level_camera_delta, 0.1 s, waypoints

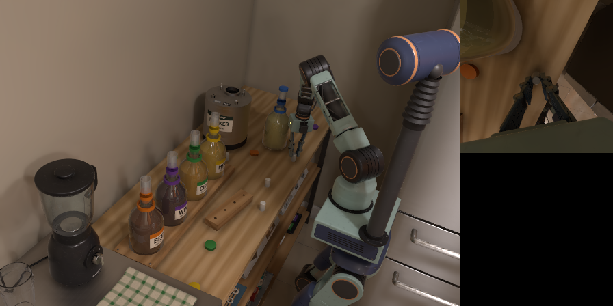R 402 1172 1767, -1 100 -1, 99 1 17, 21. Base. Camera 1219, 5 56 82, 100 -9 0

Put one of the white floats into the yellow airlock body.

R489469496500499500498 B500500500
